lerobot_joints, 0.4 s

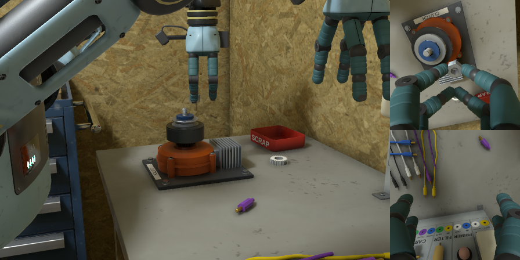R joints 132 0 -128 43 -36 99 124, 545 -61 217, 0 0 -100, 0 100 0, 112, tips 19 -66 131, 19 66 131, -19 66 131, -19 -66 131. L joints 145 61 -121 114 -60 97 131, 392 258 147, 0 -1 -100, 13 99 -1, 14, tips 18 14 131, 19 -16 131, -19 -6 128, -19 6 127. Torso joints 561. Base. Camera 279 -624 313, 10 96 -26, 99 -11 -2
{"right_j1.pos": 131.6, "right_j2.pos": -0.4, "right_j3.pos": -128.3, "right_j4.pos": 43.5, "right_j5.pos": -36.3, "right_j6.pos": 99.2, "right_j7.pos": 123.5, "right_grip.pos": 100, "right_thumb_x.pos": 18.6, "right_thumb_y.pos": -65.8, "right_thumb_z.pos": 131.2, "right_index_x.pos": 18.6, "right_index_y.pos": 65.7, "right_index_z.pos": 131.2, "right_middle_x.pos": -18.6, "right_middle_y.pos": 65.7, "right_middle_z.pos": 131.2, "right_ring_x.pos": -18.6, "right_ring_y.pos": -65.7, "right_ring_z.pos": 131.2, "left_j1.pos": 145.1, "left_j2.pos": 61.2, "left_j3.pos": -121.2, "left_j4.pos": 114.3, "left_j5.pos": -60.0, "left_j6.pos": 96.9, "left_j7.pos": 130.6, "left_grip.pos": 12, "left_thumb_x.pos": 18.4, "left_thumb_y.pos": 14.5, "left_thumb_z.pos": 130.8, "left_index_x.pos": 18.6, "left_index_y.pos": -15.6, "left_index_z.pos": 130.6, "left_middle_x.pos": -18.6, "left_middle_y.pos": -6.5, "left_middle_z.pos": 127.6, "left_ring_x.pos": -18.6, "left_ring_y.pos": 5.5, "left_ring_z.pos": 127.5, "t1.pos": 560.5, "forward.pos": 0.0, "left.pos": 0.0, "turn_left.pos": 0.0}

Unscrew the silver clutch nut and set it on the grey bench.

{"right_j1.pos": 131.6, "right_j2.pos": -0.4, "right_j3.pos": -128.3, "right_j4.pos": 43.5, "right_j5.pos": -36.3, "right_j6.pos": 99.3, "right_j7.pos": 123.5, "right_grip.pos": 100, "right_thumb_x.pos": 18.6, "right_thumb_y.pos": -65.8, "right_thumb_z.pos": 131.2, "right_index_x.pos": 18.6, "right_index_y.pos": 65.7, "right_index_z.pos": 131.2, "right_middle_x.pos": -18.6, "right_middle_y.pos": 65.7, "right_middle_z.pos": 131.2, "right_ring_x.pos": -18.6, "right_ring_y.pos": -65.7, "right_ring_z.pos": 131.2, "left_j1.pos": 136.8, "left_j2.pos": 68.8, "left_j3.pos": -127.5, "left_j4.pos": 106.0, "left_j5.pos": -73.2, "left_j6.pos": 92.7, "left_j7.pos": 119.7, "left_grip.pos": 0, "left_thumb_x.pos": 18.4, "left_thumb_y.pos": 3.1, "left_thumb_z.pos": 126.2, "left_index_x.pos": 20.6, "left_index_y.pos": 0.6, "left_index_z.pos": 123.6, "left_middle_x.pos": -18.6, "left_middle_y.pos": 0.4, "left_middle_z.pos": 124.4, "left_ring_x.pos": -18.6, "left_ring_y.pos": -1.3, "left_ring_z.pos": 124.0, "t1.pos": 560.6, "forward.pos": -0.2, "left.pos": -0.1, "turn_left.pos": 0.0}
